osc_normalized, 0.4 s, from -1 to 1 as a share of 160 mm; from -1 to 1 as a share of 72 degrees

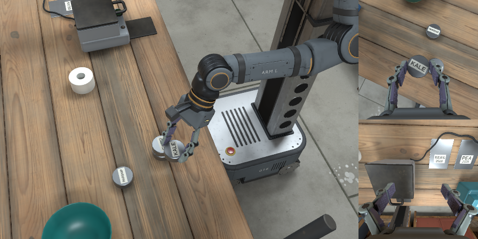R 641 -215 165, 0 0 -100, 0 -100 0, 106. L 508 418 94, 45 21 -87, 42 -91 0, 54. Camera 661 896 940, -18 -54 -82, -96 29 2

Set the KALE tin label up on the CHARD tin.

[0.002, -0.002, -0.001, 0.000, 0.000, 0.000, -1.00, 0.083, -0.213, -0.074, 0.002, -0.008, -0.007, 0.21]
